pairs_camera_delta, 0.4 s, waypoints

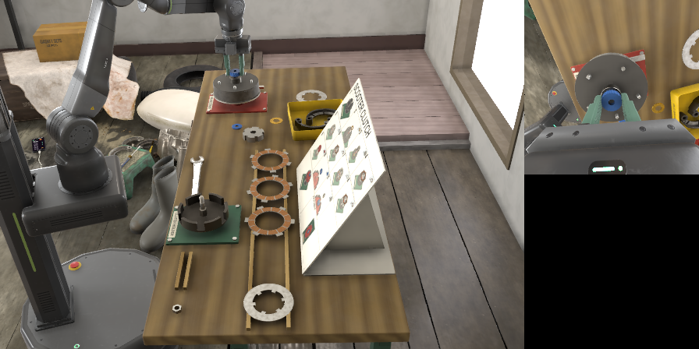R -90 -345 1918, 4 82 57, 99 5 -15, 34. Base. Camera 929, -4 -82 -57

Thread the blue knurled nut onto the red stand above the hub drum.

position x=+0 y=+1 z=+1 rotation rx=+2.2 ry=+42.9 rz=+29.9 grip=-10 | base forward=+0 left=+0 turn_left=+0.0
